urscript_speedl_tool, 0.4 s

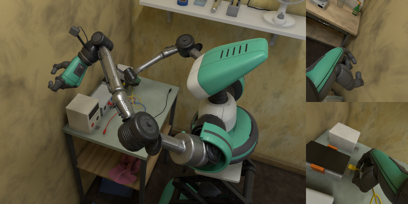R -88 1070 1283, -26 96 11, 40 0 92, 0, tips 17 37 105, 19 54 107, 6 44 73, -10 40 65, -21 39 59. L -318 608 755, -86 46 24, 5 -39 92, 14, tips 17 -27 107, 17 -67 108, 6 -44 74, -10 -40 66, -22 -39 60. Base. Camera 1901, 4 68 73, 100 -6 0

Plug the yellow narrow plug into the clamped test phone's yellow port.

speedl(in_tool([0.018, -0.003, 0.005, 0.00, 0.00, -0.01]), a=5) # right
rq_move(254) # right
set_thumb([0.003, 0.018, -0.009]) # right
set_index([0.004, -0.018, -0.010]) # right
set_middle([0.000, 0.000, -0.009]) # right
set_ring([0.000, 0.000, -0.007]) # right
set_little([0.002, 0.002, -0.007]) # right
speedl(in_tool([0.000, 0.000, 0.000, 0.00, 0.00, 0.00]), a=5) # left
rq_move(218) # left
set_thumb([0.000, 0.000, 0.000]) # left
set_index([0.000, 0.000, 0.000]) # left
set_middle([0.000, 0.000, 0.000]) # left
set_ring([0.000, 0.000, 0.000]) # left
set_little([0.000, 0.000, 0.000]) # left
set_base([0.000, 0.000, -0.002])
